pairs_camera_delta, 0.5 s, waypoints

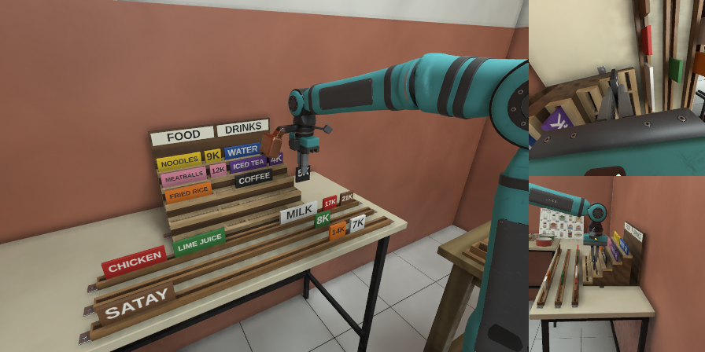R 131 -23 884, 3 92 40, 45 34 -83, 7. Base. Camera 463, -2 -92 -40

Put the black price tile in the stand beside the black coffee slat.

position x=-67 y=-24 z=+38 rotation rx=+0.1 ry=-0.1 rz=+0.2 grip=-7 | base forward=+0 left=+0 turn_left=+0.0
